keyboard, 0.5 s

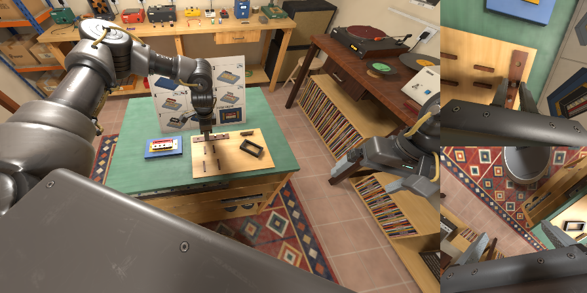R 343 360 161, 0 100 0, -94 0 35, 110. L -61 560 468, 0 100 0, -14 0 99, 24. Base. Head 21 54. Camera 596, 0 81 59, 100 0 0

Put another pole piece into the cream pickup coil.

L> x24
